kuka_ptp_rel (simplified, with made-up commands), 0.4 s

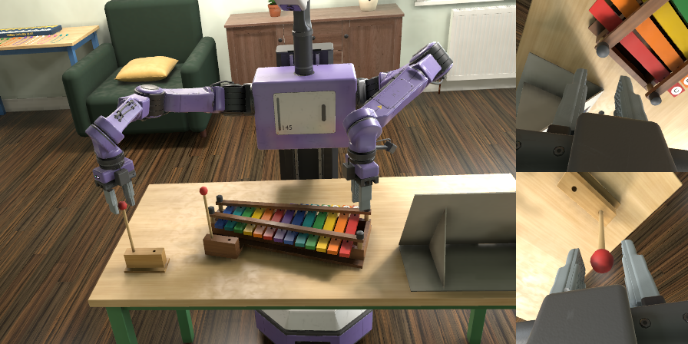R joints 117 58 67 64 -38 -118 -10, 566 -486 214, 0 0 -100, 80 -60 0, 41. L joints 132 26 48 88 -25 -89 -1, 545 150 201, 1 0 -100, -93 -36 -1, 32. Torso joints 659. Base. Camera 1673 51 913, -87 -13 -48, -10 99 -8

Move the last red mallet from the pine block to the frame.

R: PTP_REL {A1 -0.19, A2 0.29, A3 -0.08, A4 0.06, A5 -0.31, A6 0.84, A7 -0.65}
R: GRIP(10.6)
L: PTP_REL {A1 -0.08, A2 -0.14, A3 0.02, A4 -0.16, A5 0.06, A6 -0.05, A7 0.01}
